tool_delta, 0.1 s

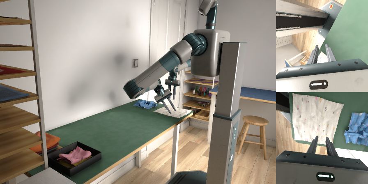R 317 508 1886, 0 100 -1, -81 0 59, 34. L 274 524 1560, 55 84 4, -84 55 -1, 30. Base. Camera 1396, 1 24 97, 100 -2 0

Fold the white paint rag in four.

R500500500 L472502492479510525500 B500500500
